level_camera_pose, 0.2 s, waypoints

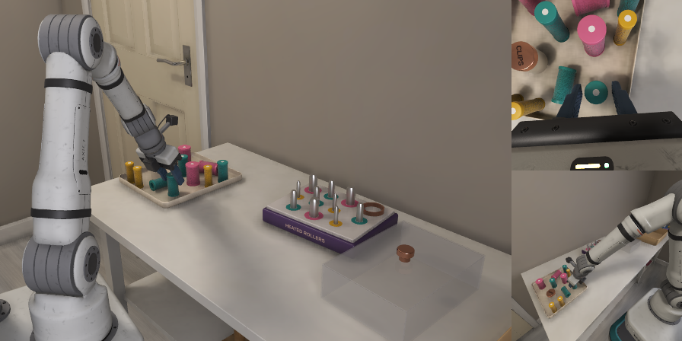R -237 621 1376, 26 88 39, 83 0 -55, 45. Camera 676, 0 40 92, 100 1 0
R441655594526588539583500445045

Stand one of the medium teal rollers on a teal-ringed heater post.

R441655594526588539583500445026
